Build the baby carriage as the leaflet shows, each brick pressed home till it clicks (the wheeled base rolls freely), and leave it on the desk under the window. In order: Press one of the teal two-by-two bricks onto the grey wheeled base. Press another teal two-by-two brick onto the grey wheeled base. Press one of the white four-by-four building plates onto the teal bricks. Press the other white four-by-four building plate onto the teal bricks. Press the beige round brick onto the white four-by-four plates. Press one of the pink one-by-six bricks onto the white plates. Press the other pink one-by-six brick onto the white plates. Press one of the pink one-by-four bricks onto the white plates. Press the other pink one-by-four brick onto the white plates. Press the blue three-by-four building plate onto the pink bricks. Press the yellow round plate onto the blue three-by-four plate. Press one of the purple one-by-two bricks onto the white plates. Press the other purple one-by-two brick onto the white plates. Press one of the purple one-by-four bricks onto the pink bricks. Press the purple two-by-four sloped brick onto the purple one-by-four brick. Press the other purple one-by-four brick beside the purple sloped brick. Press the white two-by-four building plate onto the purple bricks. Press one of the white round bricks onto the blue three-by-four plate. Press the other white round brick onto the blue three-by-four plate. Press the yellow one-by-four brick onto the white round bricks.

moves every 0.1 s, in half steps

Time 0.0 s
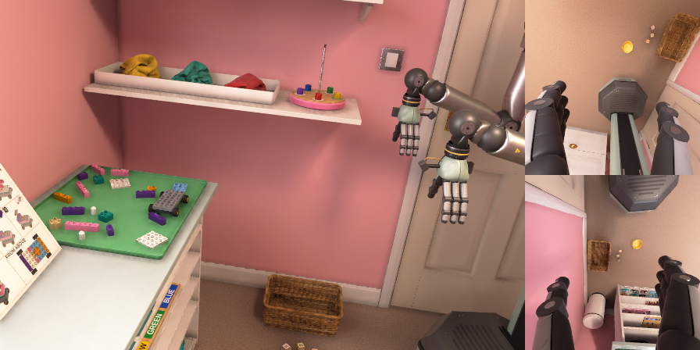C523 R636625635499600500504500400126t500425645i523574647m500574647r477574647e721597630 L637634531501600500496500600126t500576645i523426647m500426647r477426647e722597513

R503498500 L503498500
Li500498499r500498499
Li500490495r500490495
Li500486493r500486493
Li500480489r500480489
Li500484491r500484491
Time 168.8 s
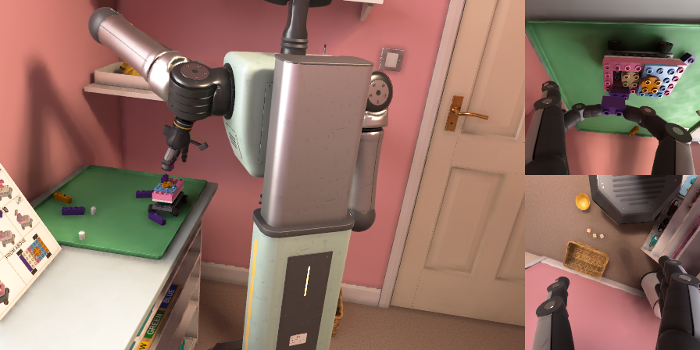C523 R534679610500600501406500467126t500425645i523574647m500574647r477574647e582651539 L438649593471595510482505402025t500523629i523416643m500480630r477422645e402538567

L544540483e541520550
L521536492500496497500t500486492m500522488r500501500
L507520495501498499500t500489494i500497498m500517492r500502501
Lt500493497m500511496r500503501
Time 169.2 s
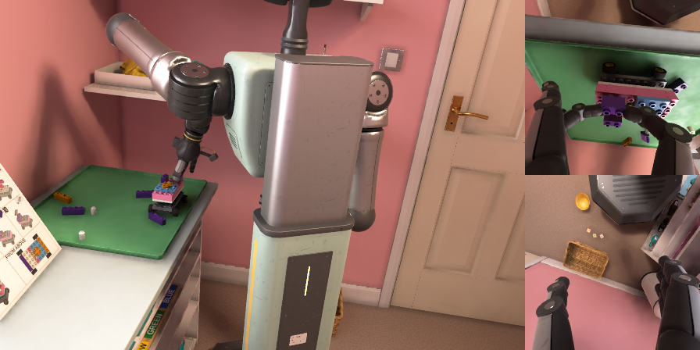C523 R534679610500600501406500467126t500425645i523574647m500574647r477574647e582651539 L444656590472596509487505401025t500523629i523416643m500480630r477423645e408542574

Lr500502500
Li500496497r500501500
Lr500499499
L500500497499500499500
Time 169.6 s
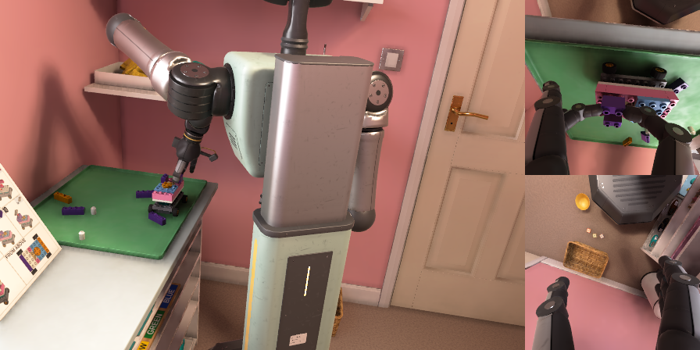C523 R534679610500600501406500467126t500425645i523574647m500574647r477574647e582651539 L444656590472595509486505401026t500523629i523417643m500479631r477425646e408542574

L498500496498502496500
L498500496
L500502497
L501504499
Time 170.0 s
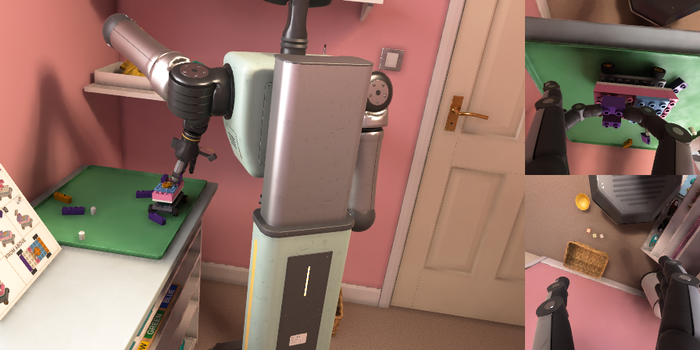C523 R534679610500600501406500467126t500425645i523574647m500574647r477574647e582651539 L443657590474596508486505401026t500523629i523417644m500479631r477424645e406543573

L503506500
L501508499
L501508499
L500508497t500492496i500494496m500514493r500499500
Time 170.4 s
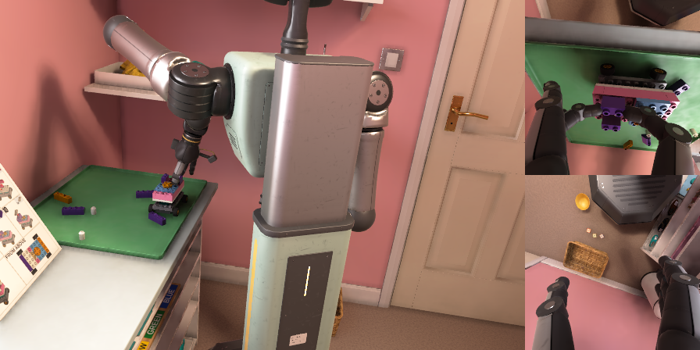C523 R534679610500600501406500467126t500425645i523574647m500574647r477574647e582651539 L444658590473596508486505401026t500523628i523417644m500479630r477424645e407544573

L500508497t500490495m500517492
Lt500488494m500519490
Lt500487494m500521489
Lt500485493m500523488
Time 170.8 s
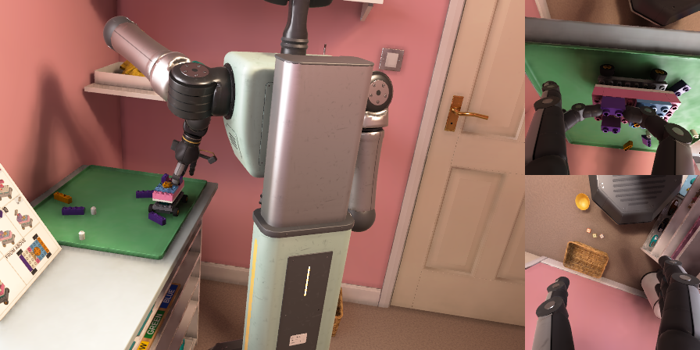C523 R534679610500600501406500467126t500425645i523574647m500574647r477574647e582651539 L444659590473596508486505401026t500523628i523416643m500479630r477422645e407544573

Lt500485492m500524486
hold
L501506499499500504500
L501506499499500507500
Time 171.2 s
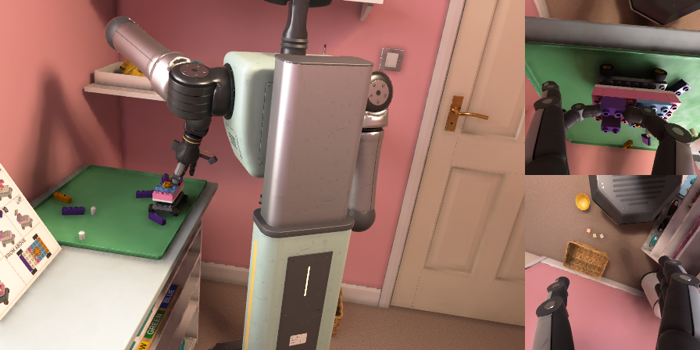C523 R534679610500600501406500467126t500425645i523574647m500574647r477574647e582651539 L444659590472596508485504401026t500523628i523416643m500479630r477422645e408544574

L501506499
hold
hold
hold
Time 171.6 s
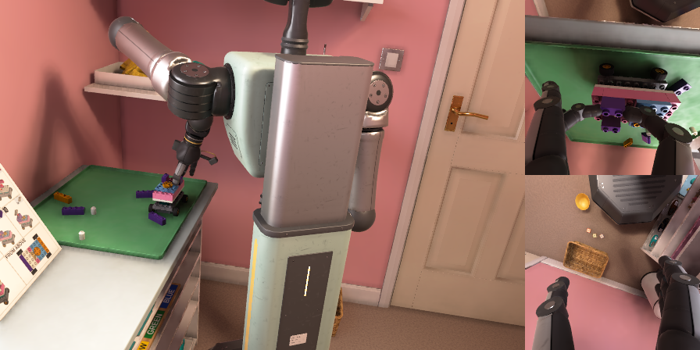C523 R534679610500600501406500467126t500425645i523574647m500574647r477574647e582651539 L444659590470595508485504401026t500523628i523416643m500479630r477422645e409545576

hold
hold
hold
hold
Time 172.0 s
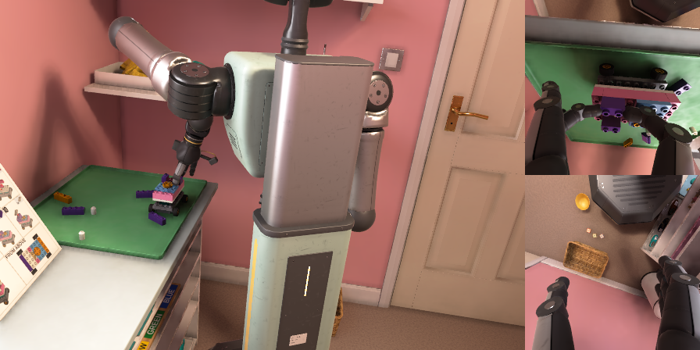C523 R534679610500600501406500467126t500425645i523574647m500574647r477574647e582651539 L444659590470595508485504401026t500523628i523416643m500479630r477422645e409545576

L501502496t500488495i500496498m500519491
L501498496t500496499i500499499m500507498
Lt500501500i500501500m500501500
Li500501501m500499500
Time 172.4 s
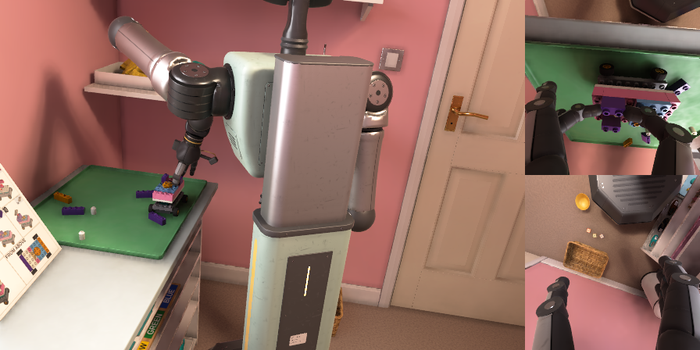C523 R534679610500600501406500467126t500425645i523574647m500574647r477574647e582651539 L444659590471595508485504401028t500524628i523416643m500478630r477422645e409544576

Lt500501500i500503502
Lt500501500m500499500
Lt500503500i500498499m500497500r500495498
Lt500505500i500495497m500496500
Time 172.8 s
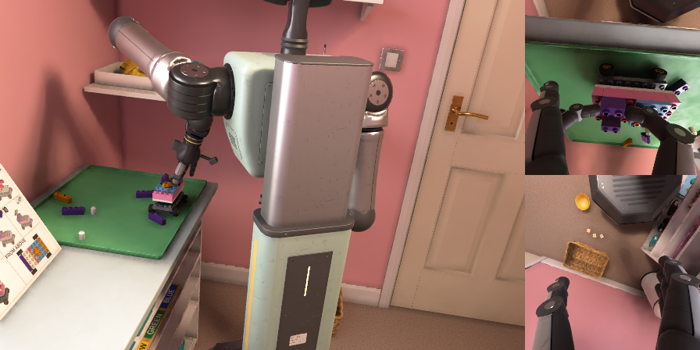C523 R534679610500600501406500467126t500425645i523574647m500574647r477574647e582651539 L444659590471595508485504401032t500525628i523416643m500476630r477420644e409544576

Lr500496498
Lt500502500i500492495r500491495
Li500492495r500490494
Lr500487492
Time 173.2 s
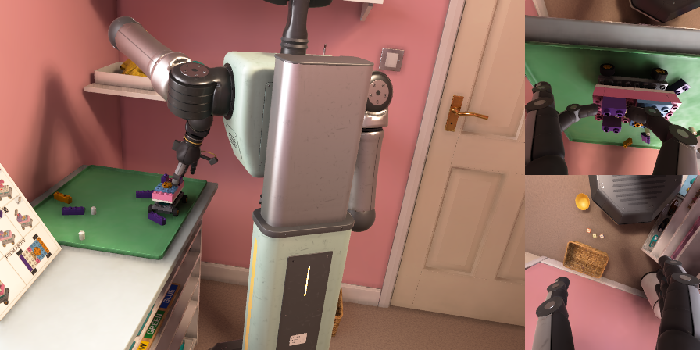C523 R534679610500600501406500467126t500425645i523574647m500574647r477574647e582651539 L444659590471595508485504401037t500528628i523408638m500473630r477411639e409545576

Lt500500501i500495496r500488492
R501490499e499492501 L501488499i500492494r500490493e503488503
R501474499e499476501 L501474499i500493494e503474503
R500460500e499462501 L501460499i500494495r500497497e500462500
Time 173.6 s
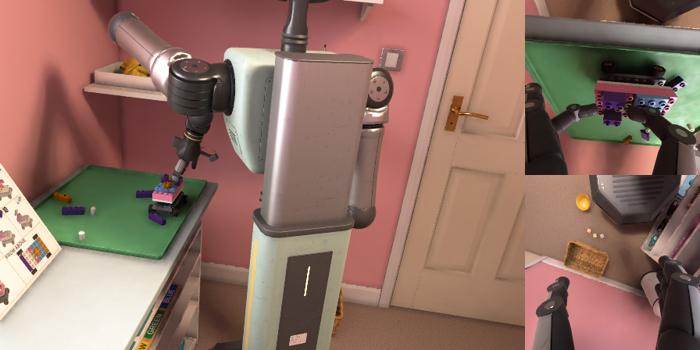C523 R534675610500600501406500467126t500425645i523574647m500574647r477574647e582648539 L444655590470595508485504401037t500528629i523401632m500473630r477400632e410541576

R500450497e497458503 L500450497i500496497r500498498e499454499
R500446497e496458504 L499444499r500498498e498450496
R501452499e497458503 L500450500i500499499r500496496e499456499
R500458500e499458501 L501458499r500496496e501460501
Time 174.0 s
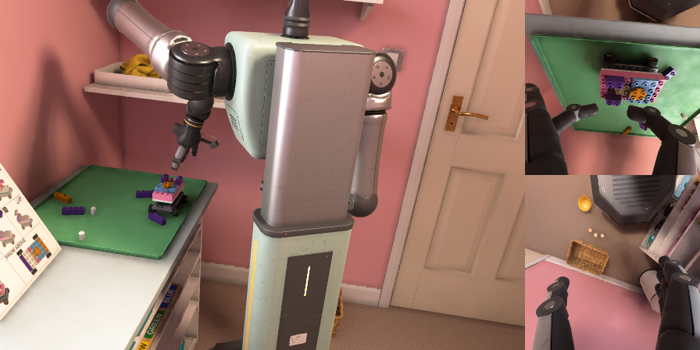C523 R534664610500600501406500467126t500425645i523574647m500574647r477574647e582639539 L444644590470595508485504401037t500528629i523399631m500473630r477401632e409531575

R500458500e499458501 L501460499i500498498e503462503
R501462499e500458500 L501462499r500498498e502464504
R501476499e503462497 L501474499e503474505
R501490499 Le500490503
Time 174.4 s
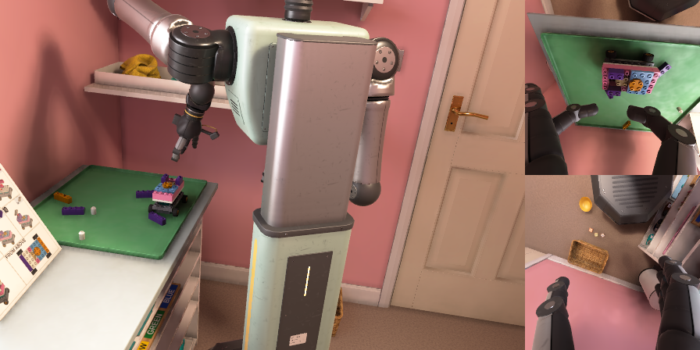C523 R534657610500600501406500467126t500425645i523574647m500574647r477574647e582630539 L444637590470595508485504401037t500528629i523399631m500473630r477402633e410523576

hold
Lr500498498
hold
hold
L499498499500512500500t500502500m500497500r500497498
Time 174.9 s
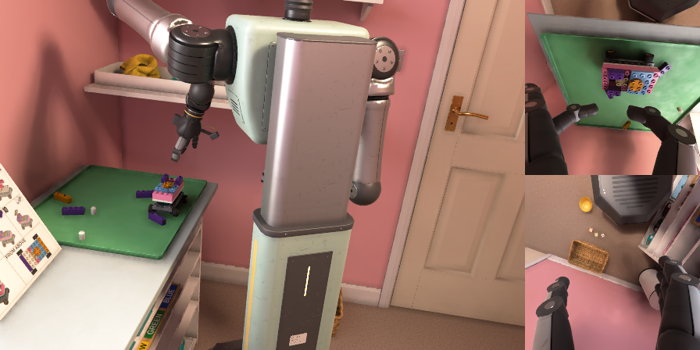C523 R534657610500600501406500467126t500425645i523574647m500574647r477574647e582629539 L444637590471595508485504401037t500528629i523399631m500473630r477403634e409523576

L496498499499526499500t500506501m500494501r500497498
L490498499499542499500t500509506m500491506r500496497
L486498501498556496500t500512510m500490510r500496496
L483498501498566496500t500512513m500492512e437512435
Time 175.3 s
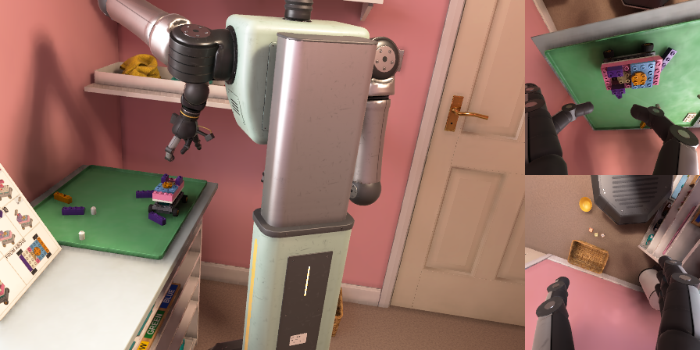C523 R534657610500600501406500467126t500425645i523574647m500574647r477574647e582629539 L442637591476596515457503410054t500536634i523399631m500465636r477400632e403523570

L483498501498568496500t500510511m500491511e432528423
L483498501496568496500e429544412
L483498501494568497500e437542411
L483498504496568499500e447540412
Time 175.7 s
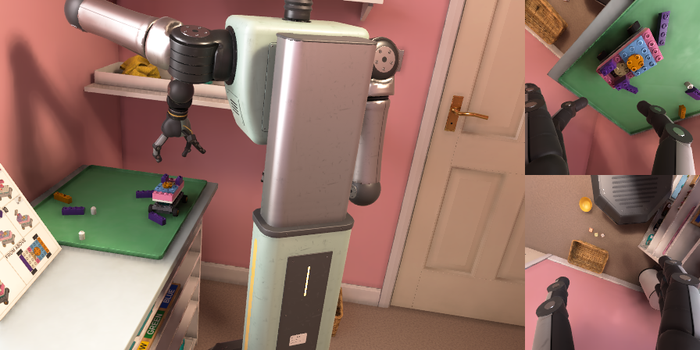C523 R533657610500600501406500467126t500425645i523574647m500574647r477574647e582630539 L438637591488597521418502442073t500547645i523399631m500456646r477398629e388530552

L485498502496568499500
L485498502496568499500
L485496505497568500500
L485498505496568502500
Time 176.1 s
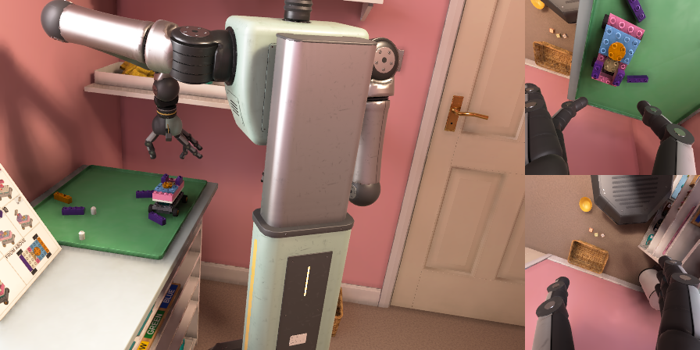C523 R533657610500600501406500467126t500425645i523574647m500574647r477574647e582630539 L434637592500598521401502490073t500546645i523399631m500456647r477398629e381535537

L486498504494568500500
L486500504494568500500e498494487
L486502504496568502500e500488497
L486506504496570504500e502498507
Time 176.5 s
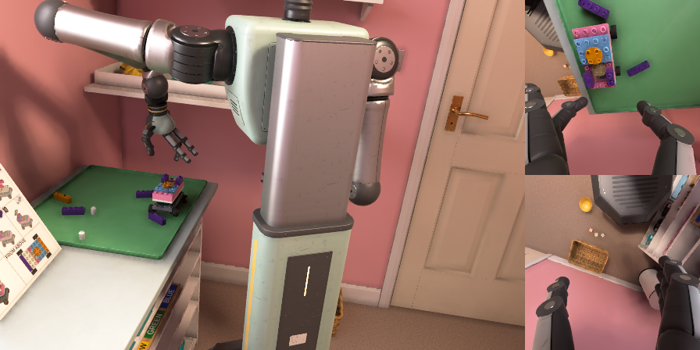C523 R533657610500600501406500467126t500425645i523574647m500574647r477574647e582629539 L431638593509599515408502540073t500546645i523399631m500456647r477398629e380534533

L486512504496568504500e500516508
L486518504497568503500
L485520505499568504500
L486526504497568506500
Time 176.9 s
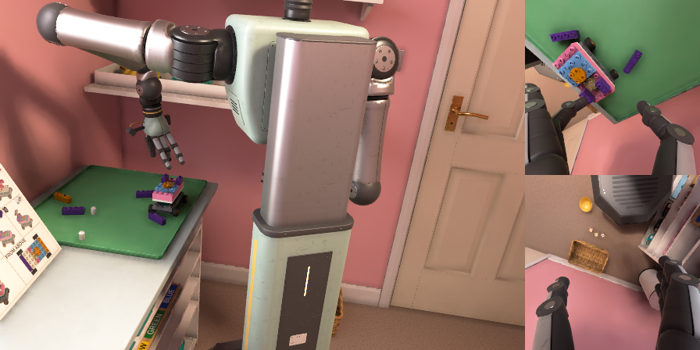C523 R533657610500600501406500467126t500425645i523574647m500574647r477574647e582629539 L427642594512599507440502580073t500546645i523399631m500456647r477398629e381536535

L486530504497568506500
L488534505499566504500e509516529
L486538504500568506500e507524525
L486538504500568506500e510516531
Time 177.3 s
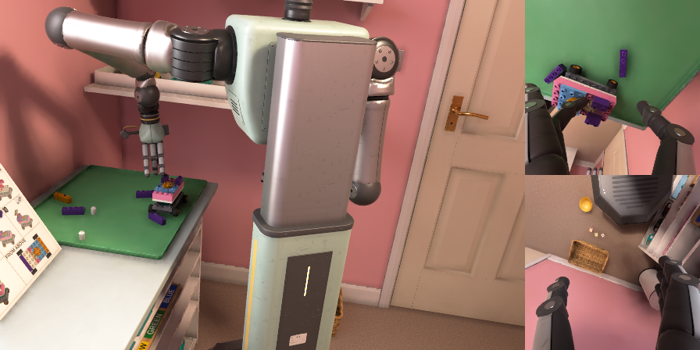C523 R533657610500600501406500467126t500425645i523574647m500574647r477574647e582630539 L424650595510599500487502599073t500546645i523399631m500456647r477398629e383540542

L486536504502568507500e509518526
L487538502503568505500e508524521
L487538502502568504500e510522522
L486534504503568505500e508522515
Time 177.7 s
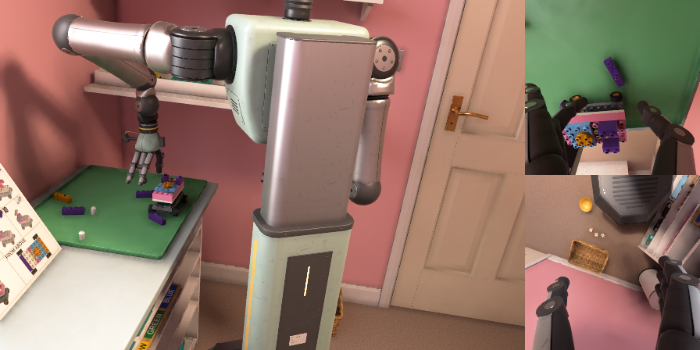C523 R533657610500600501406500467126t500425645i523574647m500574647r477574647e582629539 L420658596506600496538501593073t500546645i523399631m500456647r477398629e385544547

L486532504503568505500e505524507
L487528502504566504500e505514510
L487522502504568504500e505504510
L487516502503566503500e500518497
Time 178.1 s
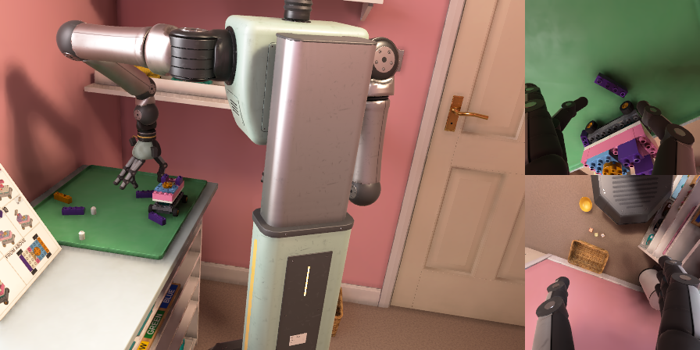C523 R533657610500600501406500467126t500425645i523574647m500574647r477574647e582630539 L417665597501600497578501562073t500546645i523399631m500456647r477398629e386547549

L487512502504564501500
L489510501504550501500
L493504502504532501500
L499500501501516501500
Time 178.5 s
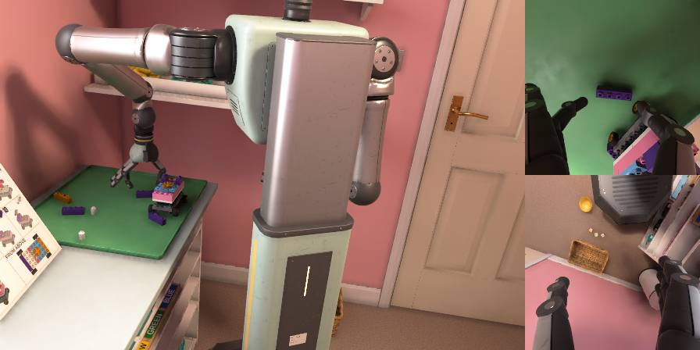C523 R533657610500600501406500467126t500425645i523574647m500574647r477574647e582629539 L414667598500600500596500529073t500546645i523399631m500456647r477398629e385549547

L501498499
hold
hold
L504508498
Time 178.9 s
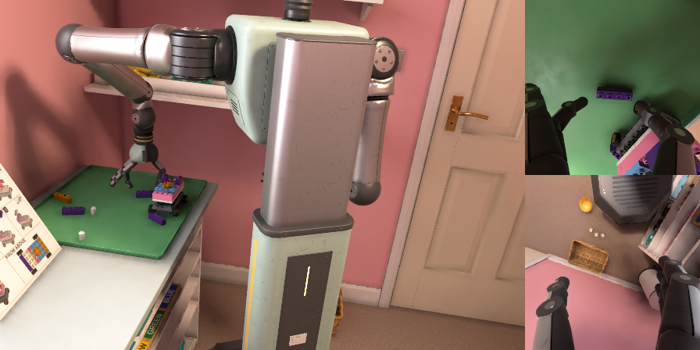C523 R533657610500600501406500467126t500425645i523574647m500574647r477574647e582629539 L414668598499600500596501527073t500546645i523399631m500456647r477398629e385549547

L504518498
L504522498
L504520498501500499500
L504516498
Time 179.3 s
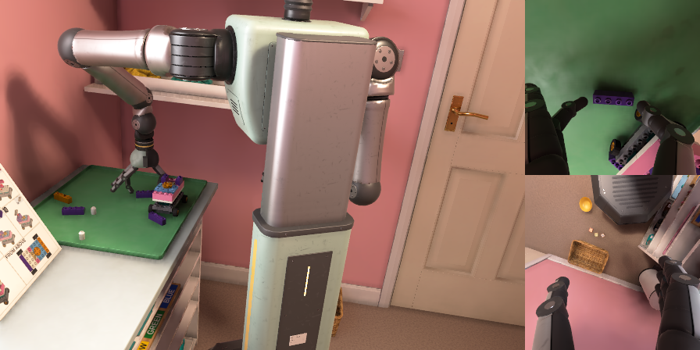C523 R533657610500600501406500467126t500425645i523574647m500574647r477574647e582629539 L415673597500600500596500527073t500546645i523399631m500456647r477398629e386552549

L501508499
L493502496
L484498494
L480498493
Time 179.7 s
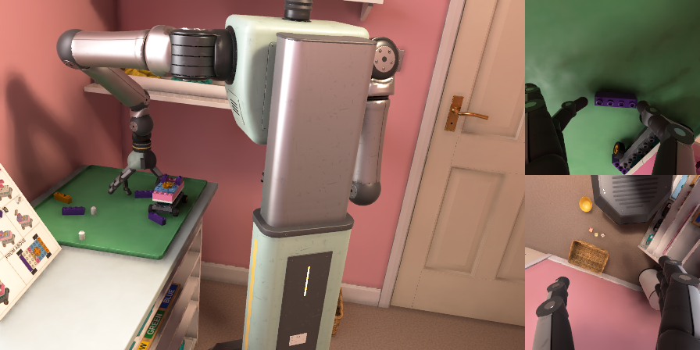C523 R533657610500600501406500467126t500425645i523574647m500574647r477574647e582629539 L412673597500600500596500527073t500546645i523399631m500456647r477398629e385552548

L480498493
L488504495
L500508500
L507510501
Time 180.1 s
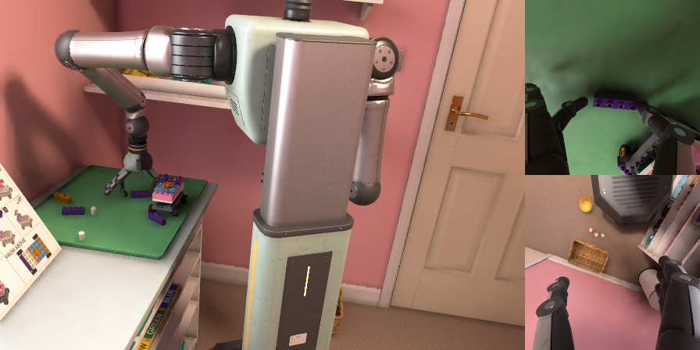C523 R533657610500600501406500467126t500425645i523574647m500574647r477574647e582629539 L410675596500600500596500527073t500546645i523399631m500456647r477398629e385553546

L510508501
hold
hold
hold
Lt500496495i500498498m500503496
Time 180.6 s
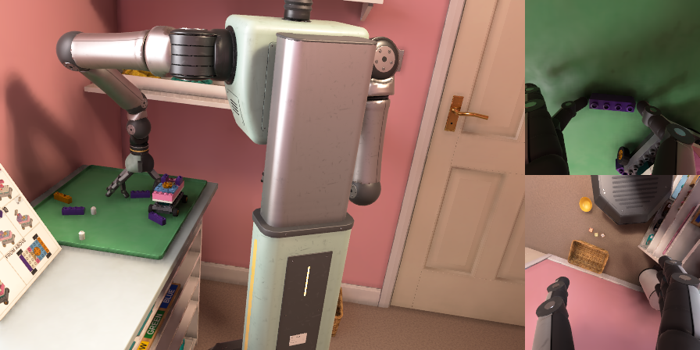C523 R533657610500600501406500467126t500425645i523574647m500574647r477574647e582629539 L411676596500600500596500527072t500546645i523399631m500456647r477398629e385553547

L501500499t500493491m500507492
Lt500490487m500510488
Lt500491493i500498498m500504499
Lt500490500i500501500m500515499r500503503
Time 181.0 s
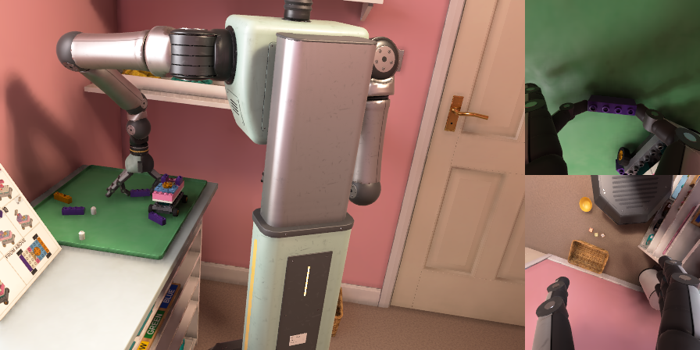C523 R533657610500600501406500467126t500425645i523574647m500574647r477574647e582629539 L411676596500600500596500527060t500538635i523400631m500460639r477398629e385554547

Lt500484501i500503502m500529496r500505504
Lt500479499i500505504m500539487r500506505
Lt500478496i500505504m500537487r500506505
Lt500476492i500504503m500535486r500506505
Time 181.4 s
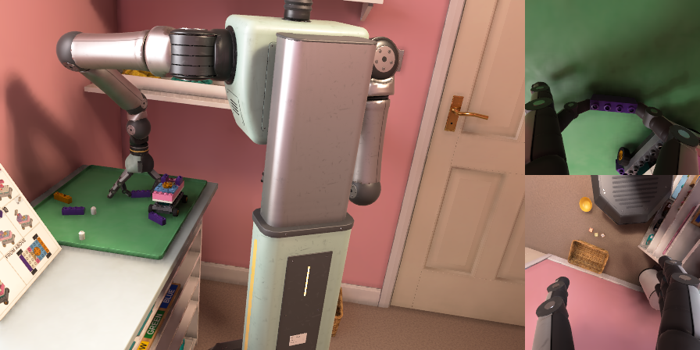C523 R533657610500600501406500467126t500425645i523574647m500574647r477574647e582629539 L411676596500600500596500527057t500539640i523408638m500465641r477404634e385554547

Lt500475491i500503502m500534486r500507505
Lr500507505
Lr500507504
Li500502501r500507504
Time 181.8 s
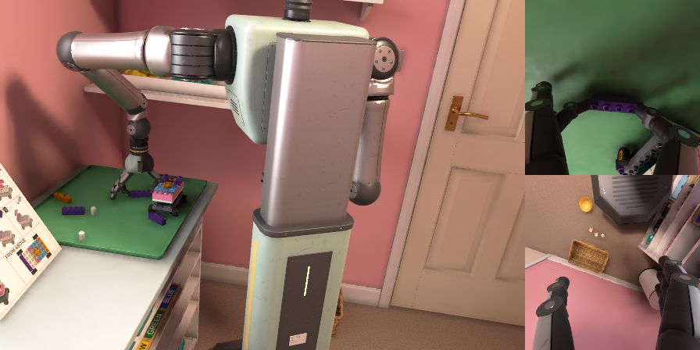C523 R533657610500600501406500467126t500425645i523574647m500574647r477574647e582629539 L411676596500600500596500527057t500538639i523411640m500464641r477412640e385554547

Li500503502r500507504
L503490500i500503502r500507504
L503476500i500503502r500506503
L504450498
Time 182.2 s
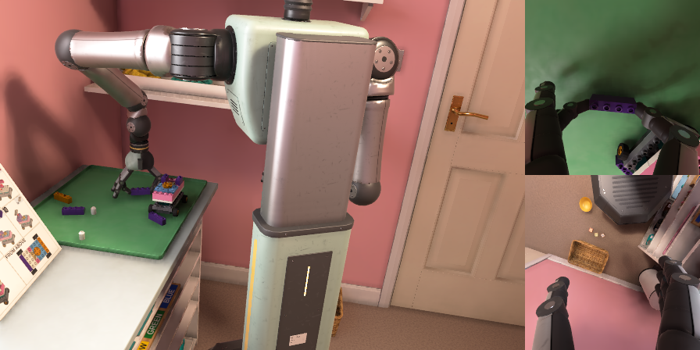C523 R533657610500600501406500467126t500425645i523574647m500574647r477574647e582629539 L411673596500600500596500527057t500538639i523414642m500464641r477419644e385552546

L505422497500502500500i500501500r500503501
L517404499500506500500e491448486
L537402498500514500500
L558412498499524501500i500503501r500501500
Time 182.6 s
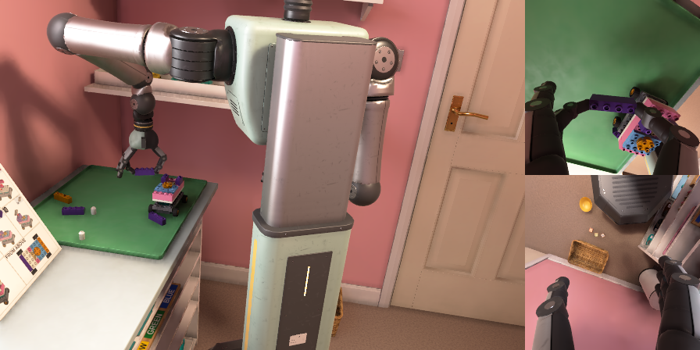C523 R533657610500600501406500467126t500425645i523574647m500574647r477574647e582630539 L416653596500600501598500520057t500538639i523415642m500464641r477422645e383542543

L575430497499532501500i500504502
L583460497499534501500
L583494497499534499500i500505502
L572516498499530499500
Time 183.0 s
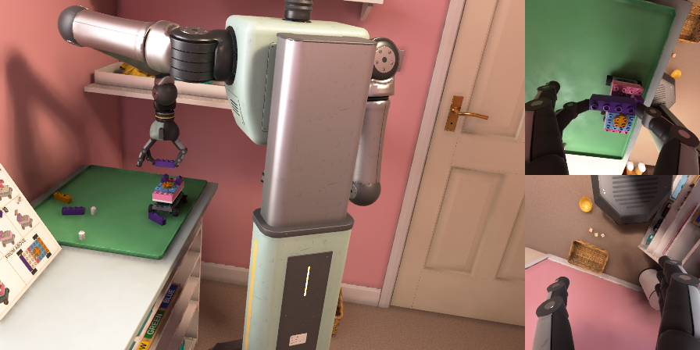C523 R534657610500600501406500467126t500425645i523574647m500574647r477574647e582630539 L433647596500600500600500494057t500538639i523420644m500464641r477423645e386538550

L552528499500522500500
L531524498500512500500
L513512498
hold
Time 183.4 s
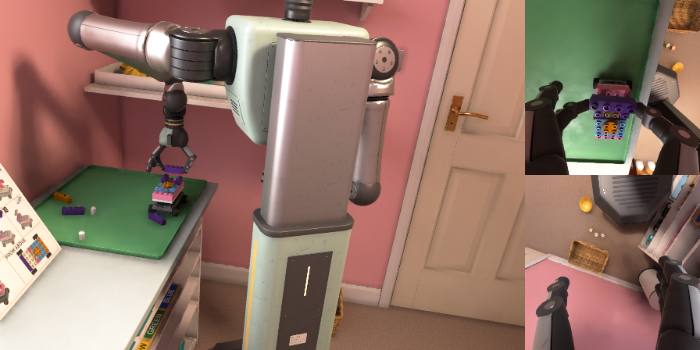C523 R533657610500600501406500467126t500425645i523574647m500574647r477574647e582630539 L439651595500600500599500487057t500538639i523422645m500464641r477423645e390541556

hold
hold
L503502500506498503500
L504508498510494504500
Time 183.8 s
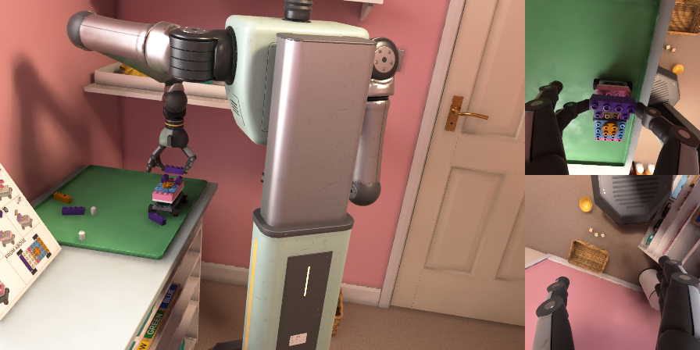C523 R534657610500600501406500467126t500425645i523574647m500574647r477574647e582630539 L439652596499600503599501488057t500538639i523422645m500464641r477423645e389542556

L504516496
L501522496e502508507
L501518499
L503510500
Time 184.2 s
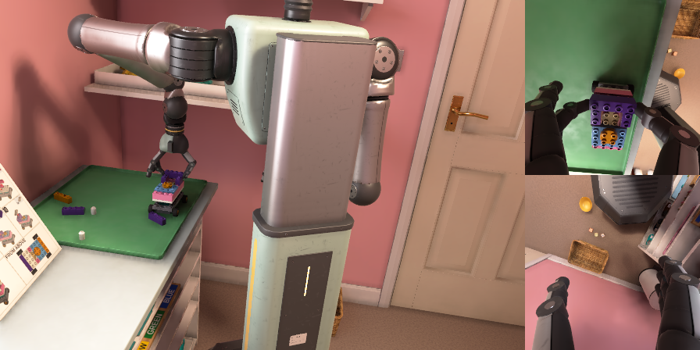C523 R533657610500600501406500467126t500425645i523574647m500574647r477574647e582630539 L439656595498600504599502489057t500538639i523422645m500464641r477423645e390543556

L501506499
L501502499
L501502499
L501502499
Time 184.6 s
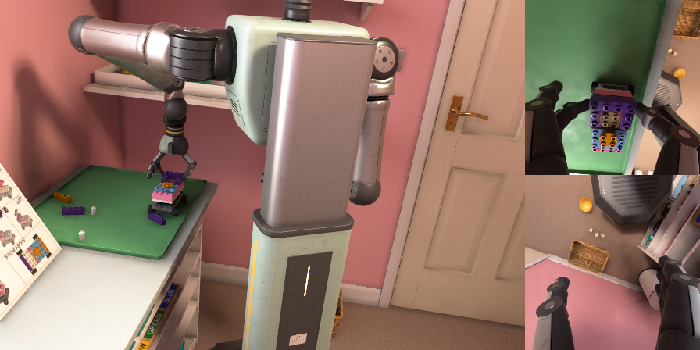C523 R534657610500600501406500467126t500425645i523574647m500574647r477574647e582630539 L439657595498600504599502489057t500538639i523422645m500464641r477423645e390544557

L501502499
hold
hold
hold
